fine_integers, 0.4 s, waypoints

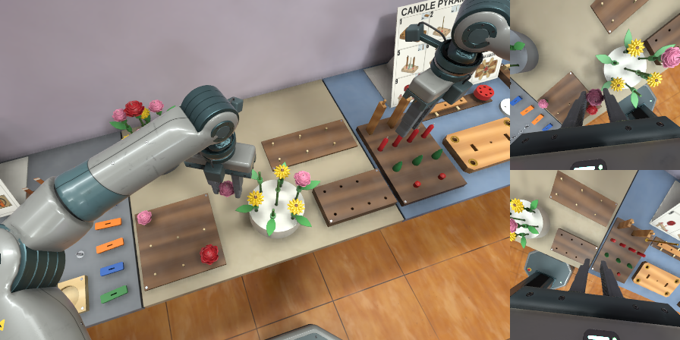R 592 -343 247, 1 0 -100, 31 -95 0, 26. L 598 79 177, -1 0 -100, -49 -87 0, 40. Base. Camera 298 90 793, 47 -12 -88, -29 -96 -2
59155,-34344,24688,31017,4946,139,2595,59798,7948,17686,-30371,8018,189,3965,0,0,0

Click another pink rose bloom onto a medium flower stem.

59152,-34369,24678,31025,4946,141,2595,63041,-577,20743,-30308,8286,76,3171,1,0,-2
